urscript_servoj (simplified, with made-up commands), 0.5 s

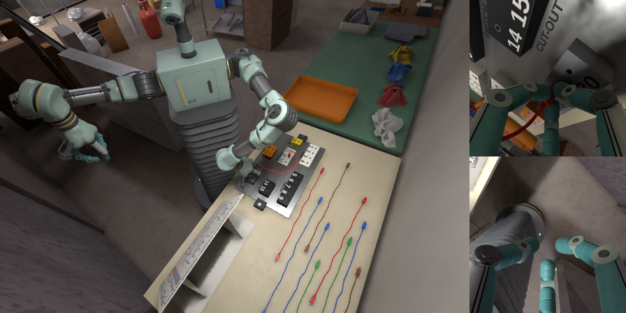R joints 132 67 -99 111 -121 144 -59, 364 -373 427, 0 1 -100, -65 -76 0, 23, tips 0 -20 147, 17 9 146, -17 9 146. L joints 92 9 -129 107 -120 102 -14, 367 160 65, -11 55 -83, 16 -81 -56, 10, tips 0 16 147, 9 1 141, -13 -2 144. Torso joints 438. Base. Camera 899 9 947, -59 7 -80, 25 96 -10
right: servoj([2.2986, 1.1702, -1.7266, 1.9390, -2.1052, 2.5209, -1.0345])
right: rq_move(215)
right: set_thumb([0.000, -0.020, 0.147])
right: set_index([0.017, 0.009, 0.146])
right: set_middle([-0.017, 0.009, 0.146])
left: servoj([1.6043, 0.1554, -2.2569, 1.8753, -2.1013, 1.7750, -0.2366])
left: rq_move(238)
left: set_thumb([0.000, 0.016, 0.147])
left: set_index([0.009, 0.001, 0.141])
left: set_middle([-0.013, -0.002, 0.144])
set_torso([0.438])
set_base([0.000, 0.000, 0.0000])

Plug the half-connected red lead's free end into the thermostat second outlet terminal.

right: servoj([2.2987, 1.1688, -1.7267, 1.9377, -2.1052, 2.5213, -1.0347])
right: rq_move(214)
right: set_index([0.017, 0.010, 0.147])
right: set_middle([-0.017, 0.010, 0.147])
left: servoj([1.5911, 0.1572, -2.2633, 1.8688, -2.1094, 1.7646, -0.2340])
left: rq_move(255)
left: set_index([-0.008, 0.004, 0.131])
left: set_middle([0.003, 0.002, 0.135])
set_base([0.000, 0.000, 0.0004])
